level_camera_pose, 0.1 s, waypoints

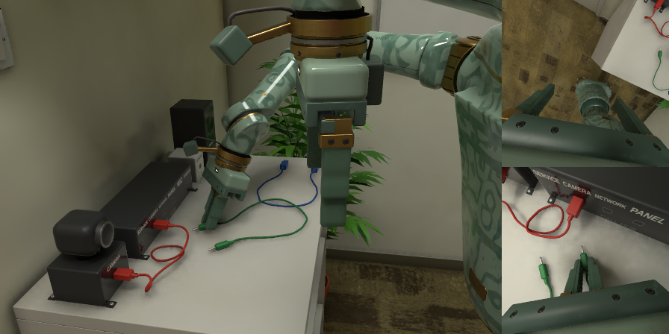R -101 465 785, -38 91 -18, -42 0 91, 11. L 62 191 391, 0 100 0, 2 0 100, 110. Base. Camera 1280, -2 41 91, 100 4 0
R475616446462591482458500591011 L516548348500600500502500600110 B500500500

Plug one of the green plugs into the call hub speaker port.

R475609448462591482458500591000
